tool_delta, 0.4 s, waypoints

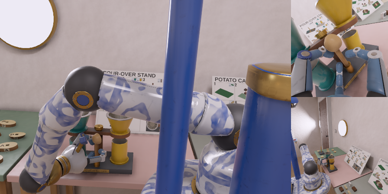R -146 454 812, 51 9 86, 41 85 -33, 32, tips 0 -24 132, 21 12 133, -21 12 133. Base. Camera 537, 2 30 95, 100 -5 0

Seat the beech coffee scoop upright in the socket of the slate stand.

R498501497521453497499t500500500i500500500m500500500
